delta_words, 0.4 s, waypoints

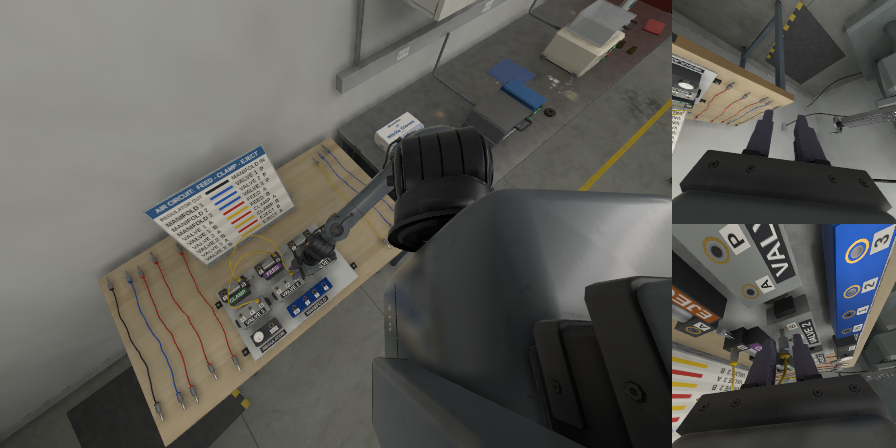R -149 882 180, -51 83 -22, 41 0 -91, 26. L -155 749 -327, -68 73 5, -24 -16 -96, 31. Base. Head -87 67. Camera 965, 0 92 39, 100 0 0

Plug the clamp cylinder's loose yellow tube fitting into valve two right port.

R up 6 away 2 tipaway 2 tipright 5 L away 1 B500500500
